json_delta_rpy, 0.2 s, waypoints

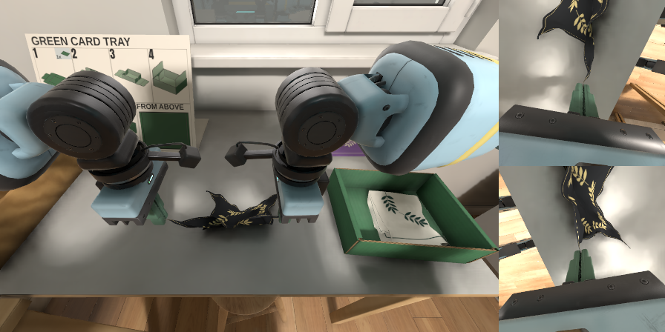R 418 -65 844, 0 0 -100, 100 2 0, 2. L 416 165 841, 0 0 -100, -100 1 0, 2. Base. Head 0 46. Camera 241 0 1154, 70 0 -72, 0 -100 0

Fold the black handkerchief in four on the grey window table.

{"right": {"position": {"x": -30.4, "y": 0.0, "z": -31.6}, "rotation": {"roll": -0.5, "pitch": -0.1, "yaw": 0.8}, "grip": 0.00}, "left": {"position": {"x": -30.4, "y": 0.0, "z": -32.0}, "rotation": {"roll": -0.3, "pitch": 0.1, "yaw": -1.2}}, "base": {"forward": 0.0, "left": -0.4, "turn_left": 0.0}, "head": {"pan": 0.0, "tilt": -0.6}}
